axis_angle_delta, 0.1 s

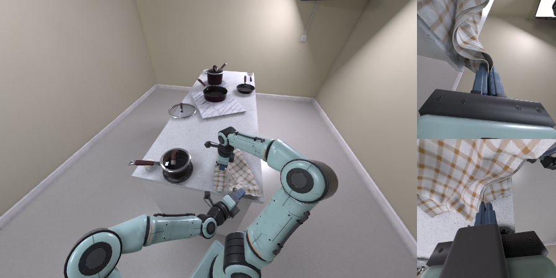R 233 -418 1020, 4 0 -100, -44 90 -1, 2. L 89 -372 1012, -10 -96 -26, -12 -24 96, 7. Camera 10 -61 1622, 48 -54 -69, -75 -67 0

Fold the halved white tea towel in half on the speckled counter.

right position: 0.0 0.0 0.2; rotation: -0.54 -0.47 0.70 1.4; gripper: 0.0
left position: 0.0 0.0 0.0; gripper: 0.6
